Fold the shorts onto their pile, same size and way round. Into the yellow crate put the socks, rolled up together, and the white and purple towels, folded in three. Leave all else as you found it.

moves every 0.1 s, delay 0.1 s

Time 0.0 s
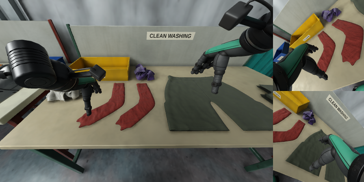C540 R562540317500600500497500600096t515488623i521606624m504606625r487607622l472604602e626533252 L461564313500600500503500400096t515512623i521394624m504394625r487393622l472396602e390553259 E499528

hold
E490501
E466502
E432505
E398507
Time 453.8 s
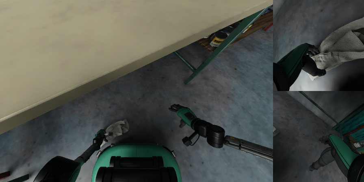C565 R565642273498600505461495592096t515488623i521606624m504606626r487607622l473601604e630539215 L432729240513595471550468419071t515497624i520411626m504411625r487409622l473411609e442593219 E500534

Lm500499500
hold
hold
Lt500495500i500507500m500505500r500504500l500503500
Ll500503500
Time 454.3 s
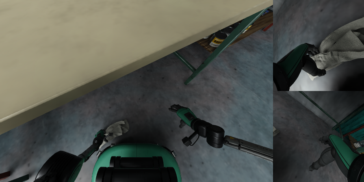C565 R564642273498600505461495592096t515488623i521606624m504606626r487607622l473601604e630539215 L432729240513595471550468419072t515497624i521410625m504410625r487409622l473411609e443593221 E500534

Li500507501m500505500r500504500l499502500
Lt500496500i500506501m500505500r500505500l499498499
Lt500496500i500505500m500505500l499497498
Lt500496500i500505500m500505500r500505500l499496498
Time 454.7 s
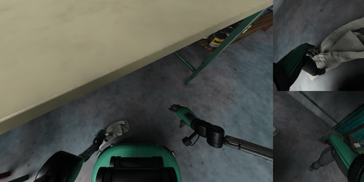C565 R564642273498600505461495592096t515488623i521606624m504606626r487607622l473601604e630539215 L432729240513595471550468419061t515492624i521416626m504415625r487414622l473418611e443593221 E500534

Lt500496500i500505500m500505500r500505500l499492498
Lt500496500i500505500m500505500r500505500
Lt500496500i500505500m500505500r500505500
Lt500496500i500505500m500505500r500505500
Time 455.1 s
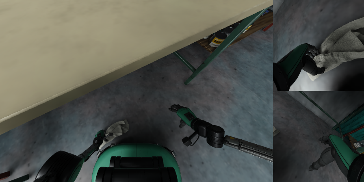C565 R565642273498600505461495592096t515488623i521606624m504606626r487607622l473601604e630539215 L432729240513595470550468420050t515487624i521422626m504421625r487420622l473412610e443593221 E500534

Lt500496500i500505500m500505500r500505500
Lt500496500i500506500m500505500r500506500
Lt500496500i500506500m500505500r500506500
Lt500496500i500506500m500505500r500506500
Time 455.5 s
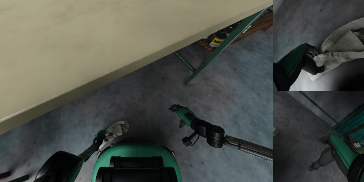C565 R565642273498600505461495592096t515488623i521606624m504606626r487607622l473601604e630539215 L432729240513595470550468420040t515483625i521427626m504427625r487426622l472410609e443593221 E500534

Lt500496500i500506500m500505500r500506500
Lt500496500i500506500m500505500r500506500
Lt500495500i500507500m500505500r500506500
Lt500495500i500507500m500505500r500506500
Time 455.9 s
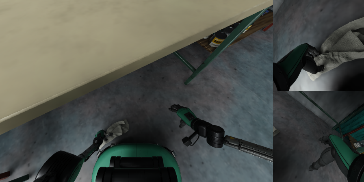C565 R565642273498600505461495592096t515488623i521606624m504606626r487607622l473601604e630539215 L432729240513595470550468420031t515479625i521434626m504433625r487434622l472410609e443593221 E500534

Lt500495500i500508500m500505500r500506500
Lt500494500i500508500m500505500r500506500
Lt500494500i500508499m500506500r500506499
Lt500493500i500509499m500506500r500506499
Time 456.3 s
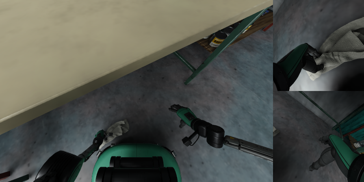C565 R565642273498600505461495592096t515488623i521606624m504606626r487607622l473601604e630539215 L432729240513595470550468420020t515475625i521441627m504438626r487441622l472410609e443593221 E500534

Lt500492499i500509498m500506499r500506500
Lt500495499i500509498m500507499r500505500
Li500506498m500506499r500505500
Lm500506500r500505500
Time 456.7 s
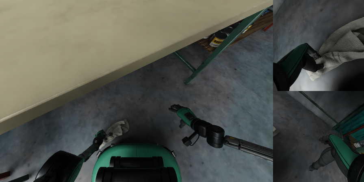C565 R565642273498600505461495592096t515488623i521606624m504606626r487607622l473601604e630539215 L432729240513595470550468420013t515475626i521448626m504444626r487448622l472410609e443593221 E500534

Lm500506500
Li499503499m500507499
Lt500485497i499507498m500504498
Lt501475493i499512495m500506496
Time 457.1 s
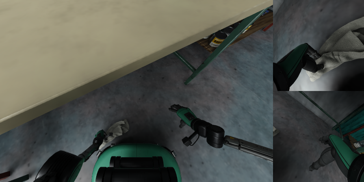C565 R564642273498600505461495592096t515488623i521606624m504606626r487607622l473601604e630539215 L432729240513595470550468420012t515476626i521448626m504449627r487452622l472410609e443593221 E500534

Lt503466488i498517492m501508494l501501500
Li498517493m501509495
hold
Ll500501500
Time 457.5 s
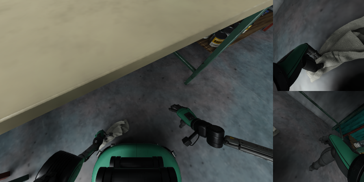C565 R564642273498600505461495592096t515488623i521606624m504606626r487607622l473601604e630539215 L432729240513595470550468420008t516472625i521449626m504449626r487453622l473411609e443593221 E500534

Ll500502501
Li500516493
hold
Ll500499500e499500495
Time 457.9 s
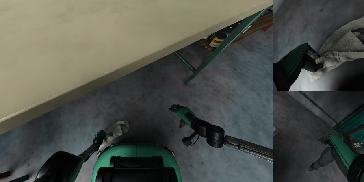C565 R565642273498600505461495592096t515488623i521606624m504606626r487607622l473601604e630539215 L432729240513595470550468420008t516472625i522450626m504449626r487453622l472412610e443593221 E500534

L499499500m500509496
Lt501468488
hold
L500500500t502467488m501509495
